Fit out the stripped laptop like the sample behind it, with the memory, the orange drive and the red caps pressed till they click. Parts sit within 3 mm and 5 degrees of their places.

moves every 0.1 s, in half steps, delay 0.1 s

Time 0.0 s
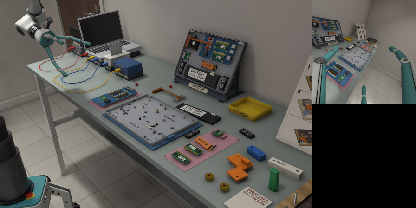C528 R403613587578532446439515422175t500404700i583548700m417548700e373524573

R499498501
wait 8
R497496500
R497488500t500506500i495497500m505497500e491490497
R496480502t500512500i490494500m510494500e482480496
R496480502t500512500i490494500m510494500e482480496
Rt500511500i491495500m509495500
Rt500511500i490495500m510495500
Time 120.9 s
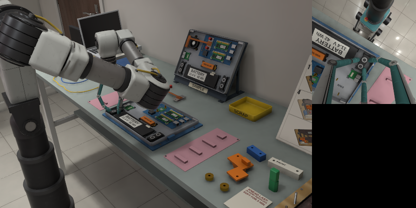C528 R445666558499600499439500579031t500477700i518512699m480512700e486611481

Ri497496500
Rt500501500i496496500m501499500
Ri495495499
Ri495495499
Rt500507498i496495498m506496498
Rt500512497i492493496m512493496
Rt500513496i489491495m514491495
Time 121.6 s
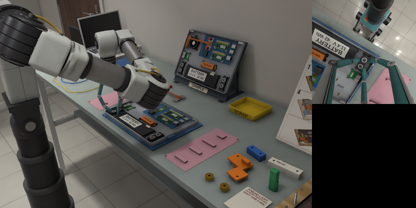C528 R444667558499600499439500579026t500480700i514511700m483511699e486611481

Ri489491495
Ri493490497m504492498
Ri494491497m504492498
hold
hold
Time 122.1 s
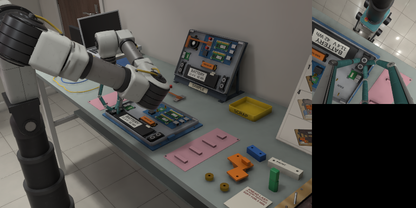C528 R445667558499600499439500579018t500480700i507510698m491510697e486611481

R497496500500500497500
R497494500501500496500
R494494500504498493500
R493498499505498491500i496491498
R493504499
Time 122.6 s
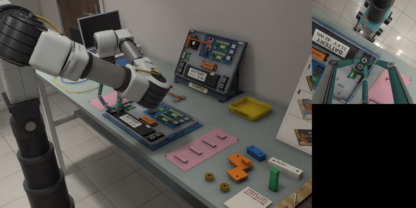C528 R445666558501600500439501579017t500480700i507510697m491510697e486611481

R496508499503500494500
hold
Rt500509497i497494498m503494498
Rt500503499i499498499m501498499
Rt500499500i501500500m499500500
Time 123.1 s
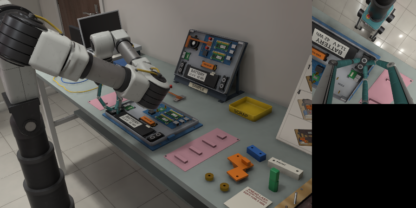C528 R444667558505600502438502579017t500480699i507510698m491510698e486611481

Rt500498500m499500500
Rt500498500i502500500m498500500
Rt500497500i503500500m498501500
Rt500496501i505501500m496501500
Rt500495501m497501500
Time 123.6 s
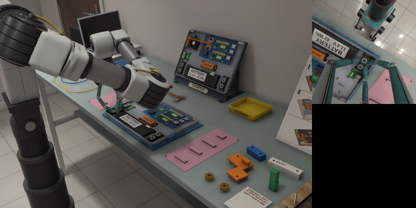C528 R444667558505600502438502579022t500478699i508512697m489512698e486611481

Rt500495501i504501501
Rt500495501
Rt500496501
Rt500496501
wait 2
R499486501
R499472501t500501501i507498502m496498502
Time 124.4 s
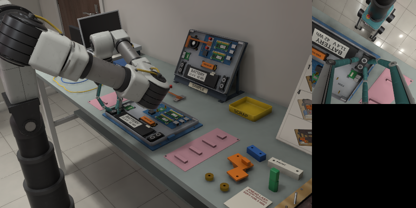C528 R444667558505600502438502579028t500474699i512513698m486513698e486611481

R499466501t500505500
R499472501499500501500t500506499i501497501m499497501
R499482499t500507499i498498500
R501490499499500504500t500505498i494496498m505496498
Rt500501500i498499500m501499500
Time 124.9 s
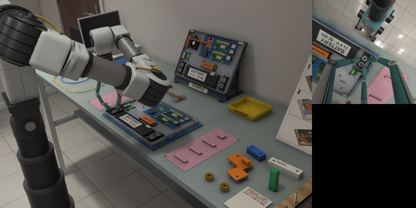C528 R445663558504600501438502579027t500479699i516510700m484510699e486609482

Rt500503501i497498501m503498501
R500498500499500501500t500502501i498499501
R500498500497500503500t500504500i496498500m504498500
R501498499t500505500i496498500m504497500
R501500499499500504500t500505500i496498500m504497500
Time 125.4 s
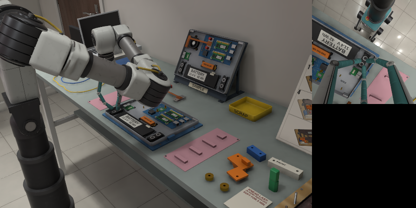C528 R445662557502600501438501579016t500484699i512507700m488507700e487609481

R501504499t500505500m503498500
R500508500t500503499i496497498m504498498
R500514500t500507497i491495496m509495496
R499516501t500501500i501500500m500500501
R497506500
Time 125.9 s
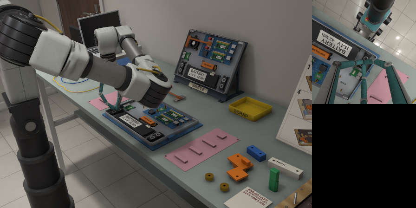C528 R445663557500600500438500579001t500492698i505503698m494503698e487610480

R497492500t500496501i505503501m495503501
R497488500t500496501i504503501m495504501
R499488501m496503500
R497490500t500497500i503502500m497502500
R497492500t500497500
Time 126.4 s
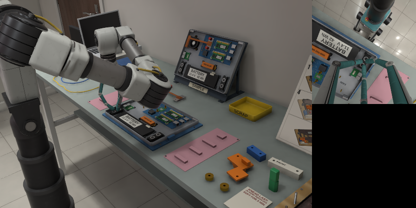C528 R446663557500600500438500579012t500488700i510506700m489506699e487610480

Rt500496500i504502500m497502500
R499494501i502501500m498501500
Rt500496500i504502500m496502500
R497494500i502501500m498501500
Rt500495500i504503500m495502500
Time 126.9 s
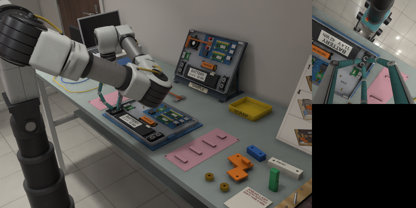C528 R446662557500600500438500579023t500482700i515509699m485509699e487609481

R497494500t500498500i502501500m498501500
Rt500495500i505503500m495503500
Rm497502500
R497496500
hold
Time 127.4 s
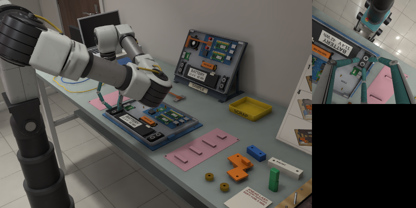C528 R446661557500600500438500579035t500476700i521512699m479512700e487609481

hold
hold
R499476501
R500452500t500497500i502501500m498502500
R513420493t500492500i507504500m493504500e533448506
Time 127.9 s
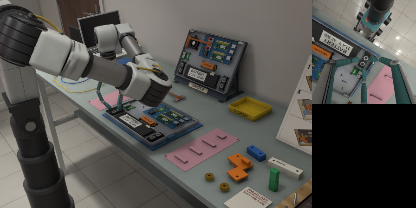C528 R446659557500600500438500579037t500475700i522513700m479512700e488608481

R525402482t500487500i511506500m488507500e555412497
R536404477t500484500i514508500m486508500e563394489
R535418475t500484500i515509500m485509500e558400483
R522446483t500483500i515509500m485509500e538434484
Rt500483500i515509500m485509500e520462491
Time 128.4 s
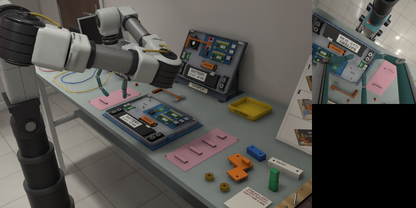C528 R452643553500600500438500579085t500450700i542525700m458525700e497592480

Rt500483500i515509500m485509500
Rt500484500i515509500m485508500
Rt500484500i515508500m485508500
Rt500484500i515508500m485508500
Rt500483500i515508500m485509500
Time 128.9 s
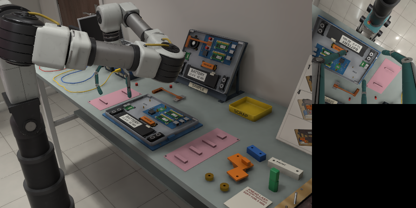C528 R452641553500600500438500579142t500422700i567539700m433538700e498590480

Rt500483499i515509499m485509499
R500498500500498500500t500487499i511507499m488507499
R507500498500494497500t500493500
R518504495500488494500m498501500
R530506492497480492500
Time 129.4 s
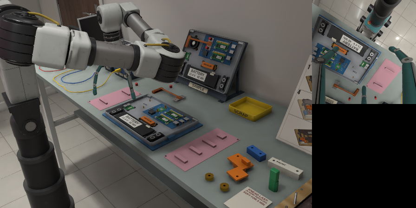C528 R453641552501600500437500578175t500403699i583548699m416548699e498589479

R538508489497474489500e510492481
R548510488495468487500e512490479
R558510483495462485500e515486473
R570512479493456482500e518484467
R579510476490450482500e518480464
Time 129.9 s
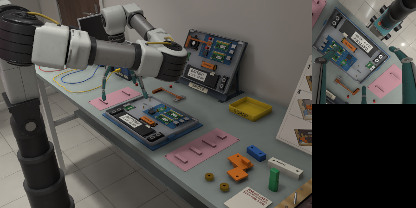C528 R462643550509600499423508564175t500403700i583548699m416548699e500587476

R587512470485444481500e519480460
R594510465483440478500e519476457
R601508461478436476500e522474451
R607504455475434476500e519472452
R611502451470432477500e520472447
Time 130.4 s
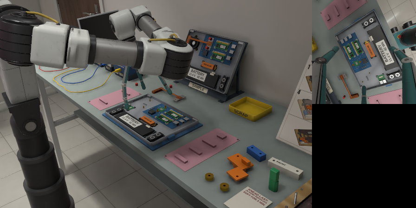C528 R484646542525597494406526524175t500403700i583548699m416548699e505582467

R613498445466430478500e519470446
R616496440460428478500e517468444
R617492435456428480500e516468443
R619488431452428481500e516466437
R617484427449428484500e513468437
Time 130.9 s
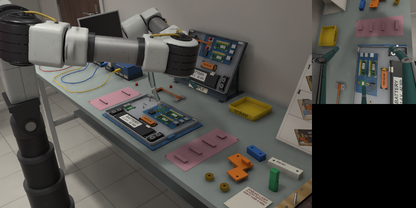C528 R506645531542590487411538476175t500403700i583548699m416548699e507577459

R613480423443430487500e511468436
R610476420442434488500e507470440
R603474419439438491500e506470442
R599470417438440493500e504470440
R593470417438444496500e502474443
